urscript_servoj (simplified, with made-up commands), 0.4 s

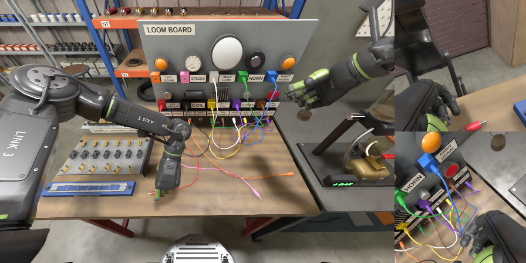R joints 106 73 -76 114 -79 82 -60, 447 -244 318, 17 81 -57, 49 -57 -66, 11, tips 18 29 107, 18 66 108, 6 43 75, -10 40 66, -22 40 60. L joints 102 16 -127 101 -50 83 78, 303 138 44, -2 39 -92, 100 7 1, 11, tips 18 -29 107, 18 -66 108, 7 -44 74, -10 -40 66, -22 -39 59. Torso joints 437. Base. Head 0 47. Camera 103 -2 545, 68 0 -73, 0 -100 0
right: servoj([1.8416, 1.2738, -1.3346, 1.9896, -1.3734, 1.4368, -1.0462])
right: rq_move(227)
right: set_thumb([0.018, 0.029, 0.107])
right: set_index([0.018, 0.066, 0.108])
right: set_middle([0.006, 0.043, 0.075])
right: set_ring([-0.010, 0.040, 0.066])
right: set_little([-0.022, 0.040, 0.060])
left: servoj([1.7793, 0.2744, -2.2229, 1.7624, -0.8654, 1.4498, 1.3603])
left: rq_move(226)
left: set_thumb([0.018, -0.029, 0.107])
left: set_index([0.018, -0.066, 0.108])
left: set_middle([0.007, -0.044, 0.074])
left: set_ring([-0.010, -0.040, 0.066])
left: set_little([-0.022, -0.039, 0.059])
set_torso([0.437])
set_base([0.000, 0.000, 0.0000])
set_head([-0.0003, 0.8215])

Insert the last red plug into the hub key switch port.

right: servoj([1.8440, 1.2723, -1.3332, 1.9878, -1.3715, 1.4400, -1.0453])
right: set_thumb([0.017, 0.028, 0.106])
right: set_index([0.018, 0.065, 0.108])
right: set_little([-0.022, 0.040, 0.059])
left: servoj([1.7214, 0.2574, -2.2409, 1.7373, -0.9083, 1.4135, 1.3565])
left: set_thumb([0.018, -0.028, 0.106])
left: set_index([0.018, -0.065, 0.108])
left: set_ring([-0.010, -0.040, 0.065])
left: set_little([-0.021, -0.039, 0.059])
set_torso([0.435])
set_base([0.000, 0.000, -0.0001])
set_head([0.0019, 0.8215])
